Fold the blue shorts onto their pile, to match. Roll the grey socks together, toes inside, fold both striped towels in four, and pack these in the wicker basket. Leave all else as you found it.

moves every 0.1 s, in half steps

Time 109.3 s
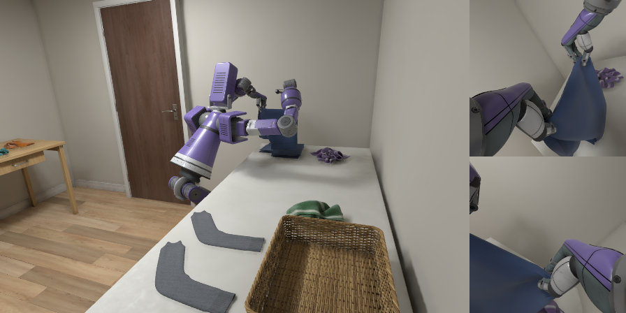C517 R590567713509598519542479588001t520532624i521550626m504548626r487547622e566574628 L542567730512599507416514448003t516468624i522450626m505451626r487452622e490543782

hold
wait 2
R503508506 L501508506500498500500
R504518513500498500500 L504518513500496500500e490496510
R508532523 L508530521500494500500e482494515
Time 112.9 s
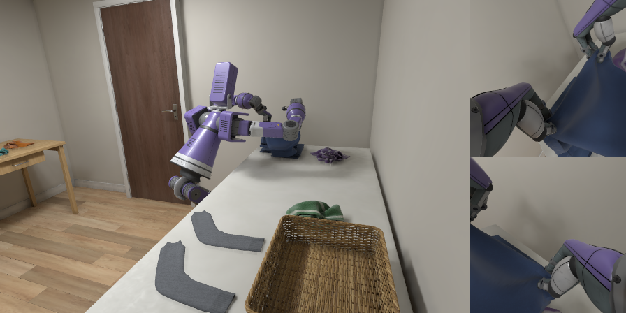C517 R600600741503600509533491594001t520532624i521550626m504547626r487547622e573585648 L552601758503600503430504429003t516468624i521450626m505451626r487452622e483555796

R485458462506504497500 L485458464504510497500
R484452458506506497500 L482452458503512495500
R484454458506506499500 L482452458503512495500
R484452458508506499500 L484452458504514497500
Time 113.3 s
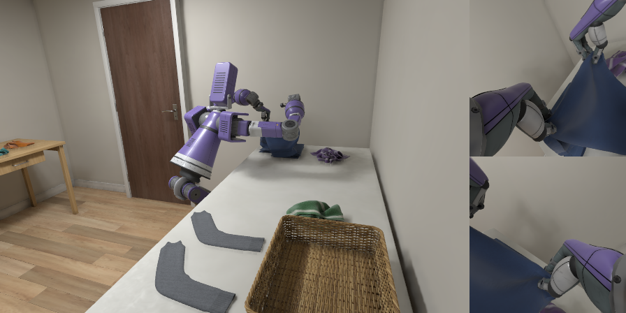C517 R597592733506599513536486592001t520532624i521550626m504547626r487547622e571582640 L549592751506600505424508435003t516468624i521450626m505451626r487452622e482549794

R486452458506504499500 L484452458504512497500
R486452458504504499500e488480468 L484452458504510497500
R485452460504502499500e486478470 L485452460502508498500e500466476
R485450460 L485450460502506498500
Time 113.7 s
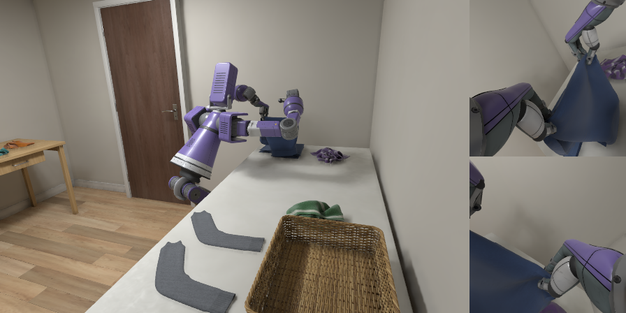C517 R594582725507598517539482590001t520532624i521550626m504547626r487547622e569579633 L546582742509599507420511441003t516468624i521450626m505451626r487452622e483543789

R487450460502502500500 L485450460502506498500
R487456464502502500500 L487458464502506498500
R490462469 L488462470502506498500
R492470477502500498500 L490470477
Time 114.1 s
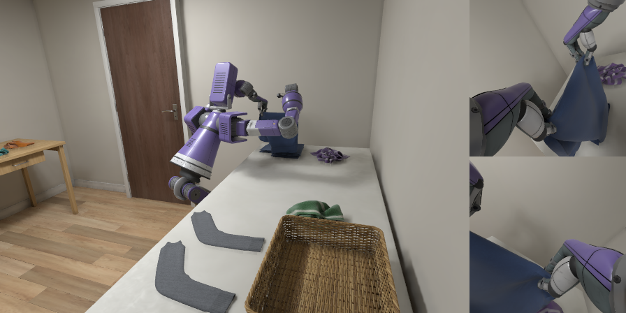C517 R592573717508598518540480590001t520532624i521550626m504547626r487547622e567576629 L544573735511599507418513445003t516468624i521450626m505451626r487452622e483537784

R495478485 L493478485500502500500
R499488492
L500496498
R500500500
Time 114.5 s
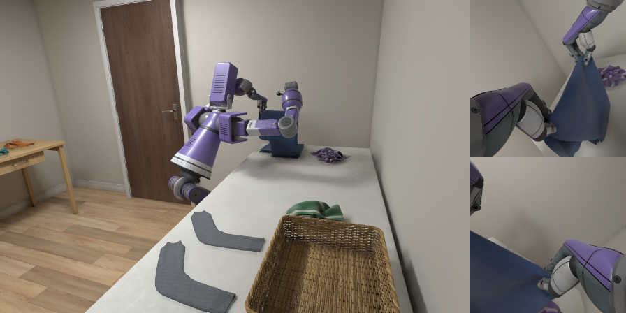C517 R591570715509598519539479590001t520532624i521550626m504548626r487547622e566575629 L543570733511599507417513445003t516468624i521450626m505451626r487452622e483536783

hold
hold
Le505508503
Le519526505
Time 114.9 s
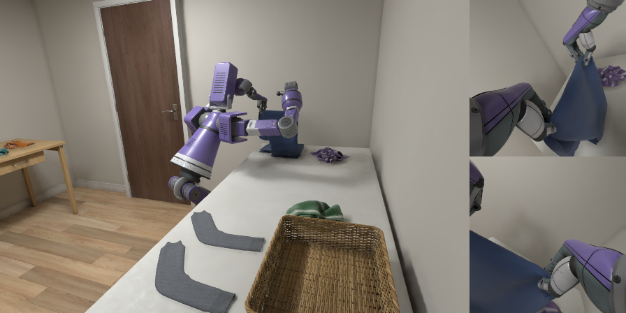C517 R591570715509598519539479590001t520532624i521550626m504548626r487547622e566575629 L543570733511599507417513445003t516468624i521450626m505451626r487452622e483536783

Le529540505
Le531544503
hold
hold
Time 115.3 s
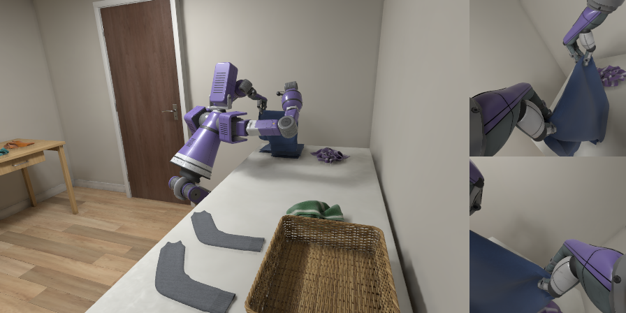C517 R591570715508598519539480590001t520532624i521550626m504548626r487547622e566576628 L543570733511599507417513445003t516468624i521450626m505451626r487452622e489544783

hold
B497499500
B488493500
B475485500
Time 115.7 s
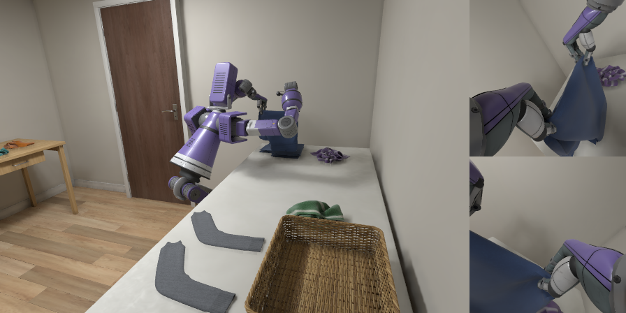C517 R590570714508598518539480590001t520532624i521550626m504548626r487547622e565575627 L542570732511599507417513445003t516468624i521450626m505451626r487452622e488544782

B462478500
B453473500
B449471500
B452472500
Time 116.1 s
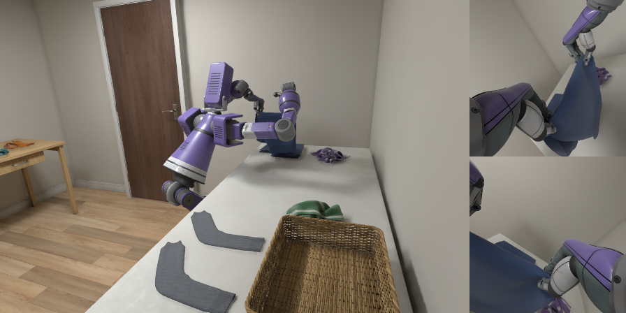C517 R583570694509598519539479590001t520532624i521550626m504548626r487547622e558575608 L535570712511599507417513445003t516468624i521450626m505451626r487452622e481543763

B458476500
B469482500
B484491500
hold
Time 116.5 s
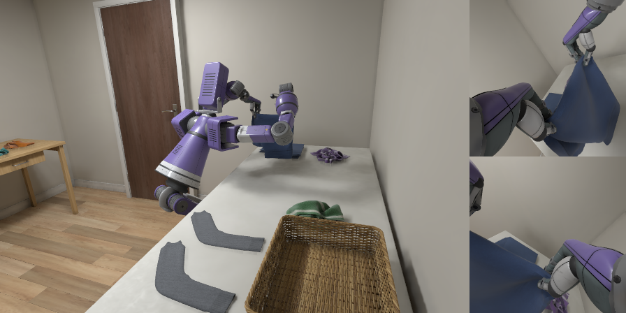C517 R577570678509598519539479589001t520532624i521550626m504548626r487547622e553575593 L529570696511599508417514446003t516468624i521450626m505451626r487452622e475543748

hold
hold
hold
hold
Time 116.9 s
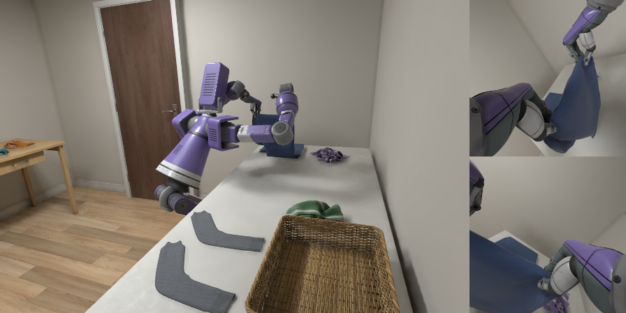C517 R578570680508598519539480590001t520532624i521550626m504548626r487547622e553575593 L530570698511599507417513445003t516468624i521450626m505451626r487452622e475543748

hold
hold
hold
hold
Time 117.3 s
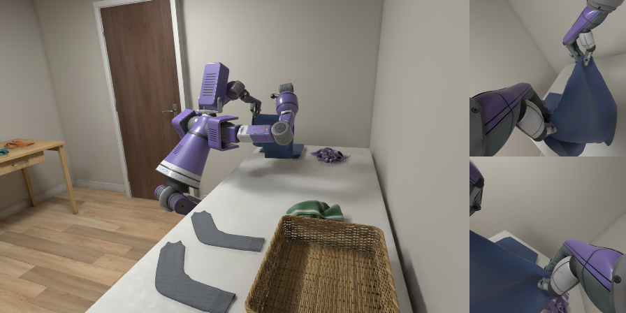C517 R578570680508598519539480590001t520532624i521550626m504548626r487547622e553575593 L530570698511599507417513445003t516468624i521450626m505451626r487452622e475543748

R500510500 L500510500e496498503
R500524500 L500524500500498500500e494496503
R500540500 L500538500e493496505
R500548502 L500546502500496500500e491492506
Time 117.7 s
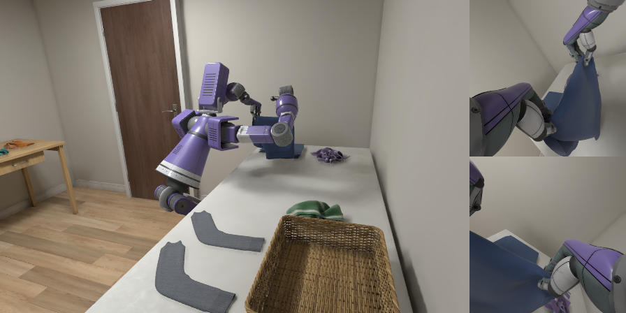C517 R578574680509598519539480590001t520532624i521550626m504548626r487547622e552577591 L530574698511599508418513445003t516468624i521450626m505451626r487452622e475543749

R503550508 L501552508500496500500e489492506
R504548513500498500500 L504550513500494500500e495502507
R509536529498498502500 L509536529498492502500
R514524542496498503500 L513524540496490503500
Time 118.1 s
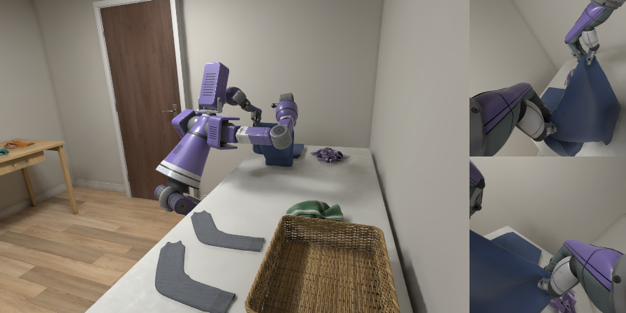C517 R579584683508598518539480590001t520532624i521550626m504548626r487547622e551579589 L531584700510599508420513441003t516468624i521450626m505451626r487452622e473543750

R517516550494496503500 L517514550496490503500
R517512552 L517512552496492503500
R517510550498498500500 L517512550498492502500
R517514550496498501500 L515514550498492502500
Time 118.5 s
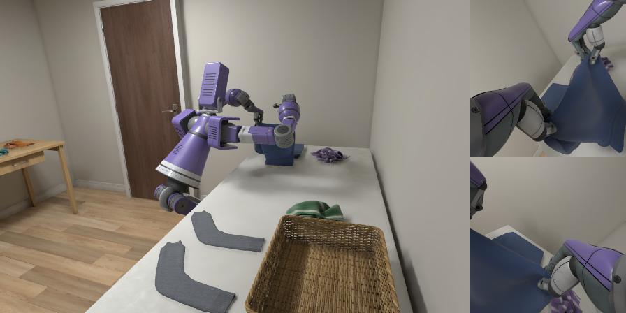C517 R582587693506599516537483591001t520533624i521550626m504547626r487547622e557581600 L534587711508600506424510436003t516468624i521450626m505451626r487452622e471548756

R515520548494496501500 L517518548497492505500
R514524546492494501500 L516524546495490505500
R516528542492494501500 L514530542497490505500
R513534536492496503500 L513534536497490505500e493518516
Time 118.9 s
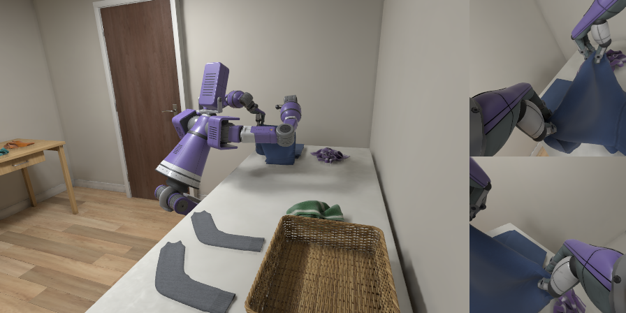C517 R585592702504599511534489593001t520533624i521550626m504547626r487547622e560582611 L537592720504600504428505431003t516468624i521450626m505451626r487452622e469552759

R509538529494496503500 L509538529496492503500e496516511
R508536521496498501500 L508536521496492503500
R506528513496498501500 L504528513498494502500
R501520508 L503518508498496502500
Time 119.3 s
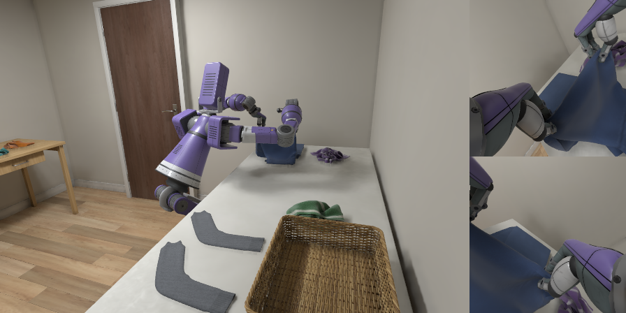C517 R587599707502600507532493594001t520532624i521550626m504547626r487547622e561584616 L539599725501600502432502427003t516468624i521450626m505451626r487452622e469556761

R500510502 L500510502
hold
hold
hold
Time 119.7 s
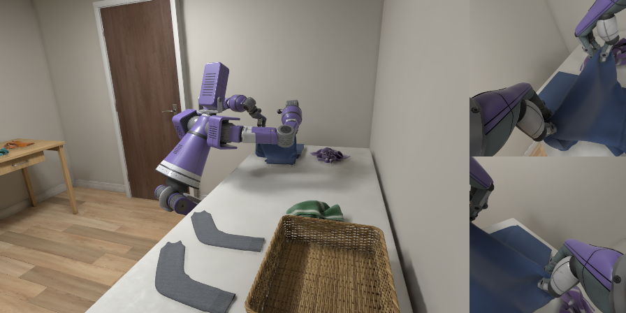C517 R587601707502600507532493594001t520532624i521550626m504547626r487547622e561585616 L539601725501600501432502427003t516468624i521450626m505451626r487452622e470556761

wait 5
B502501500
B510506500
R500500502 B522513500
B536521500
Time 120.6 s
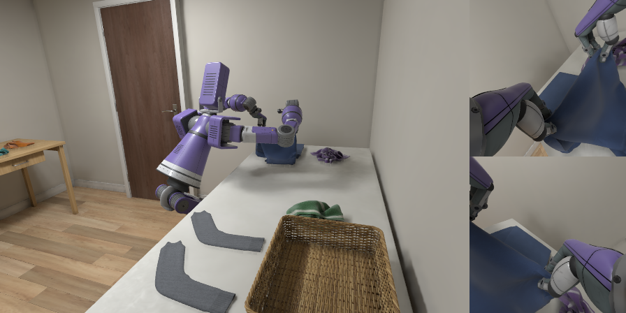C517 R589600711502600507532492594001t520532624i521550626m504547626r487547622e562585620 L540600729501600502432502427003t516468624i521450626m505451626r487452622e471556766

B545527500
B551530500
B549529500
B543525500
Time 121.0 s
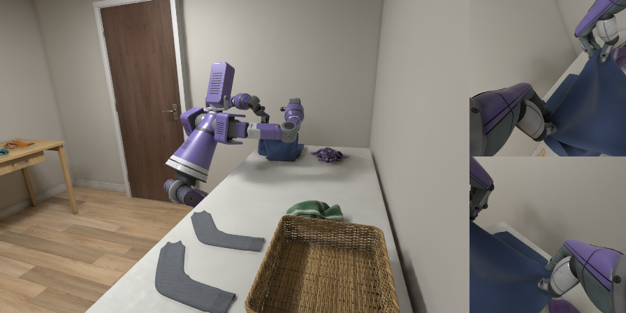C517 R596601734502600506532493595001t520532624i521550626m504547626r487547622e570585642 L548601751501600501432501427003t516468624i521450626m505451626r487452622e479556787

B533519500
B520511500
hold
hold
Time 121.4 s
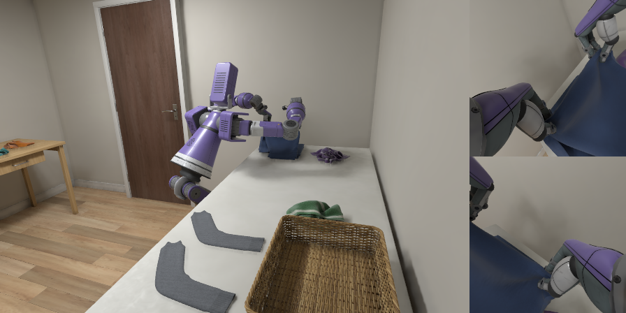C517 R601601744502600506532494595001t520532624i521550626m504547626r487547622e574585653 L553601762501600501432501427003t516468624i521450626m505451627r487452622e483556798

hold
hold
hold
hold
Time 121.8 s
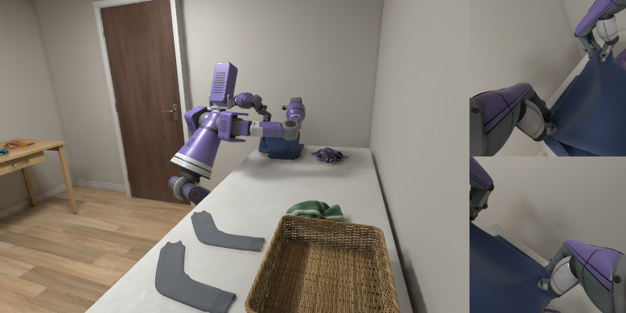C517 R600601743502600507532493594001t520532624i521550626m504547626r487547622e574585652 L552601761501600501432501427003t516468624i521450626m505451627r487452622e482556797

hold
hold
hold
hold
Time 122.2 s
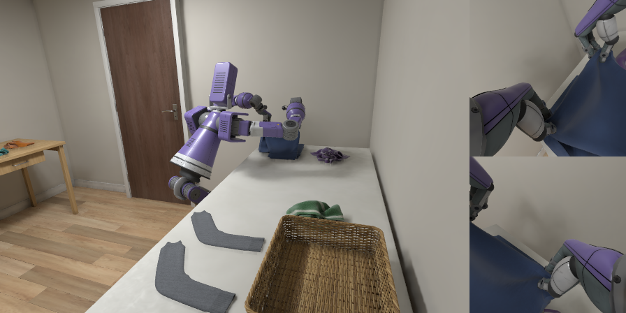C517 R600601743502600507532493594001t520532624i521550626m504547626r487547622e574585652 L552601761501600501432502427003t516468624i521450626m505451627r487452622e482556797

R500500502 L500500502
R504504509 L504504509500498500500
R507510519498498500500 L507510519498496500500
R514518530496498501500 L514518530496494503500
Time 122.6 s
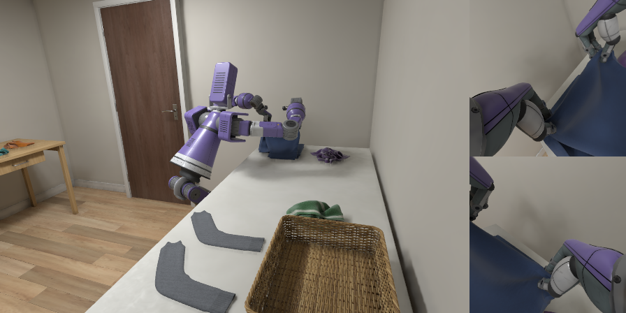C517 R601602746502600506531494595001t520532624i521550626m504547626r487547622e574585654 L553602763501600500433501425003t516468624i521450626m505451627r487452622e482557798

R517522540496498501500 L517522540496494503500
R518526543496498501500 L518526543498492502500
R518526543498498500500 L518528543498492502500
R518528542498498500500 L518530542496492503500
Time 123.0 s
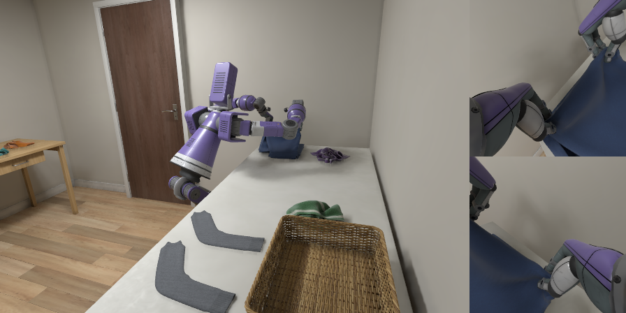C517 R605608754501600503530497595001t520532624i521550626m504547626r487547622e575587664 L557608772498600499437498422003t516468624i521450626m505451627r487452622e482561799

R517530540496496501500 L515532540496492501500
R515532540494496501500 L515534540496492501500
R513534540494498501500 L515536540494492503500e501516504
R513536538494498501500 L515534538495492505500
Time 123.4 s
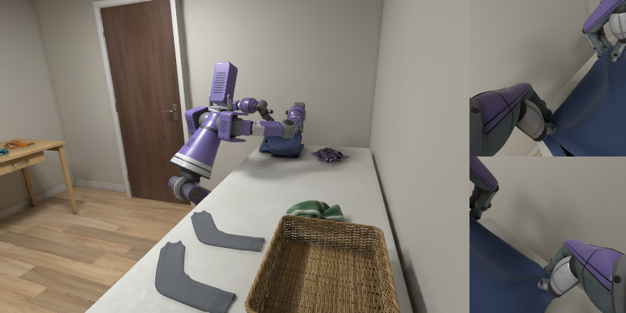C517 R608615762500600499528501596001t520532624i521550626m504547626r487547622e574588674 L560615780497600495442494419003t516468624i521450626m505451627r487452622e481566801

R515538536494498501500 L514538534494492503500
R515540536494496501500 L512542534494492503500
R512540532494496501500 L512540532494492503500
R512542532492498501500 L512542532493492505500
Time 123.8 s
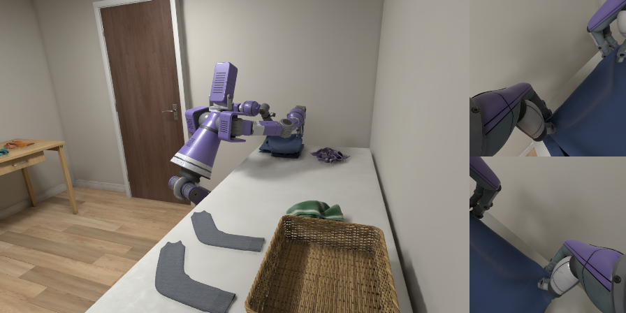C517 R611623769498600495525506597001t520532624i521550626m504547626r487547622e572589684 L563623787494599490447489416003t516468624i521450626m505451627r487452622e482570801

R512544530492498501500 L511544528491492506500
R509542525492498501500 L511542525491492506500
R507538519494498501500 L507538519491494504500
R506528513496498501500 L507528515492496503500
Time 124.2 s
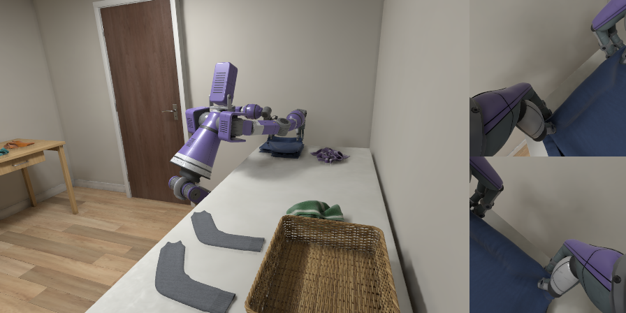C517 R612631774497599489524511597001t520532624i521550626m504547626r487547622e569589695 L564631791491598483452481415003t516468624i521450626m505451627r487452622e484576800

R504520509 L504522511494496503500
R501510506498500498500
hold
hold
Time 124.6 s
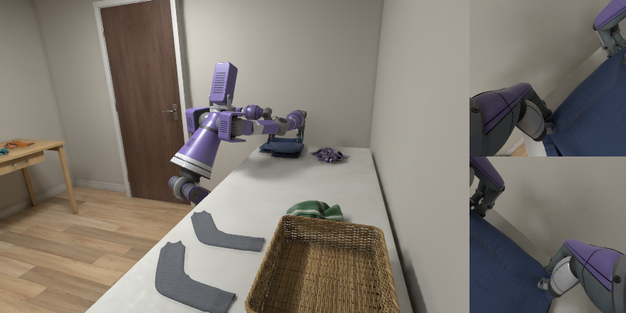C517 R613633775498599488524512596001t520532624i521550626m504547626r487547622e567589698 L565633792490598481453479414003t516468624i521450626m505451627r487452622e484578800

hold
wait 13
R502500502504500501500t500537483i497477488m501490494r500502500 L500500502502500500500t504462482i497523488m500512492r500499500
R503498504506500499500t497520493i499494497m500505499r500508500 L501498504504500497500t501480493i499506497m499497498r499488501
R503498506506500499500t495494500i500517501m500525502r499524501 L501498506506500497500t499505500i500483501m499476502r499477501e500488500
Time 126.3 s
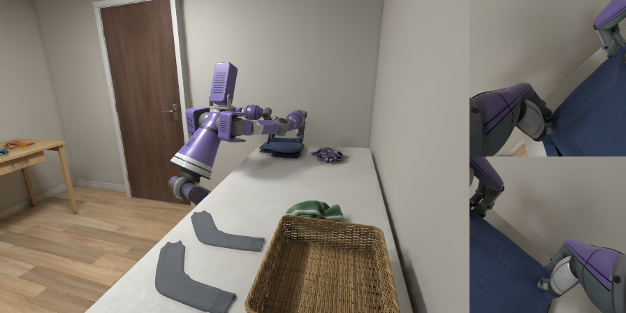C517 R613633775497599490524510597002t520533624i521551626m503549626r487549622e568590697 L565633792491598483453480414003t516467624i521449626m504449626r487450622e484577800

R501496506506500499500t495482501i500526500m500530501r500524500 L503496506506500497500t499518501i500474500m500476500r500476500e500490500
R501496506508500499500t495478501i500525498m501525499 L503496506506500497500t499522500i499475498m500479498r501485499
R501496504508500499500i500517498m501512498r501510499 L501496504506500497500i499483498m500489497r501490499
R503494504508500499500t500495499i500505499m501503498r501507499 L501494504506500497500t500505500i500495499m500495499r501494499
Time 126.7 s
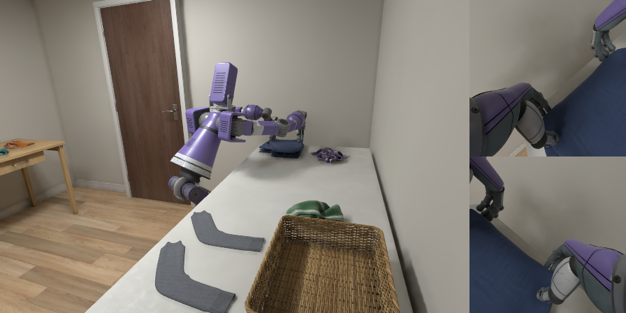C517 R613632776499600495524505597048t514515625i521578625m504579626r487573622e568591695 L565632794493599487452485413047t515485624i521422625m504424625r487427622e484576800

R501496504508500499500t501501500 L501496504506500497500t500499500
R501496504506500499500m500499500r500503500 L501498504506500497500
R501494504506500499500t500501500 L501494504506500497500r500499500
R501482504508502497500e508494486 L501482504506502497500
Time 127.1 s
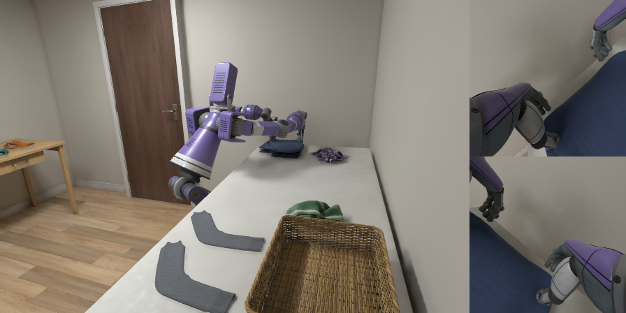C517 R613631777499600499524501597047t515516625i521578625m504578625r487578622e569592693 L566631795495599491452489413047t515484624i521422625m504422625r488422621e484575800

R500468502508504497500 L499466504508508497500
R502446502512506498500 L498446502511514494500
R500434498514508498500 L496432501515518491500
R496428489509512496500 L492426491511518492500e477458510
